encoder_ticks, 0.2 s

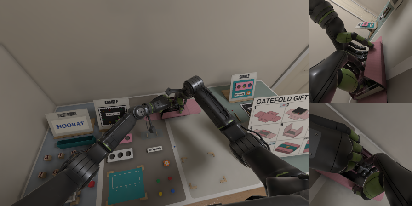R joints 36 24 -31 85 29 -85 23, 539 -201 843, -24 -1 -97, 97 5 -24, 34, tips 15 20 124, 21 68 125, 4 69 125, -13 70 122, -29 68 109. L joints 36 1 -47 63 67 -25 -67, 564 -136 833, 50 -35 -79, -18 86 -49, 15, tips 13 -34 122, 21 -64 125, 4 -65 125, -12 -65 121, -27 -67 109. Torso joints 458. Base. Head -7 49. Camera 94 -9 1424, 65 -8 -76, -12 -99 0
2462,2322,1695,3019,2376,1079,2309,34,15,20,124,21,68,125,4,69,125,-13,70,122,-29,68,109,2452,2059,1509,2769,2806,1761,1291,15,13,-34,122,21,-64,125,4,-65,125,-12,-65,121,-27,-67,109,458,0,0,2048,1969,2608

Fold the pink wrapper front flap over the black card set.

2445,2329,1697,3040,2359,1111,2317,49,16,8,123,21,73,126,4,73,125,-13,75,122,-28,76,109,2448,2054,1504,2730,2854,1765,1240,49,29,-1,125,21,-64,126,4,-65,125,-12,-64,121,-27,-67,109,458,0,0,2048,1968,2608
